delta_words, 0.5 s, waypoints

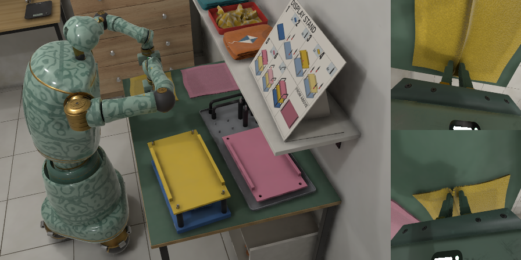R -262 1220 1573, -3 98 17, -98 1 -20, 15. L -304 1221 1774, 4 99 -16, -98 1 -22, 15. Base. Camera 1237, -5 67 74, 100 7 0

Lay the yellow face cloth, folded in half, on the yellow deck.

R down 4 tipleft 1 close 5 L down 2 tipaway 0 close 5 B500500500
